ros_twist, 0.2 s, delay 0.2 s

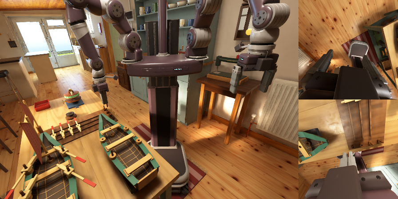R 190 -355 163, -1 0 -100, -80 -61 1, 6. L 404 287 309, 0 0 -100, 0 -100 0, 94. Base. Camera 872 -42 519, -89 -7 -46, -4 100 -6

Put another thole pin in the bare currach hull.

right_twist: {linear: {x: 0.221, y: 0.127, z: 0.027}, angular: {x: -0.01, y: -0.01, z: 0.90}}
right_gripper: {position: 0.006}
left_twist: {linear: {x: 0.000, y: 0.000, z: 0.000}, angular: {x: 0.00, y: 0.00, z: 0.00}}
left_gripper: {position: 0.094}
cmd_vel: {linear: {x: 0.000, y: 0.000}, angular: {z: 0.00}}
